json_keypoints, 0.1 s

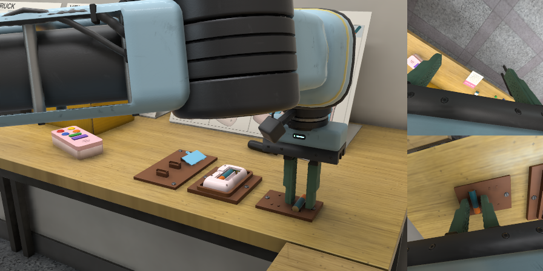R 404 -680 821, 0 -1 -100, 41 91 0, 21. L 431 -22 1072, 0 0 -100, 0 100 0, 110. Camera -213 -596 1145, 93 10 -34, 10 -100 -1
{"right": {"points": [403.7, -679.3, 941.2, 395.3, -698.7, 821.3, 412.3, -661.4, 821.1]}, "left": {"points": [431.5, -22.0, 1191.8, 431.4, 43.0, 1071.8, 431.5, -87.0, 1071.8]}}

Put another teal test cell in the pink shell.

{"right": {"points": [403.4, -680.4, 941.3, 399.4, -689.2, 821.3, 407.7, -671.0, 821.4]}}
